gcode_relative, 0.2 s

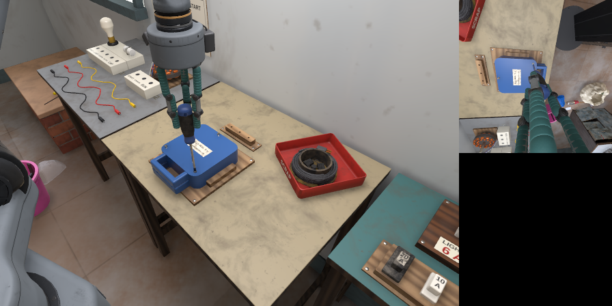R 522 29 229, -3 2 -100, -91 -42 2, 37. Base. Camera 106 -282 594, 65 33 -68, 42 -91 -4

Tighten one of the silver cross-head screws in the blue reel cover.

G91 G1 X-0.3 Y-1.2 Z-2.0 A0.0 B0.0 C-5.5 S0.0
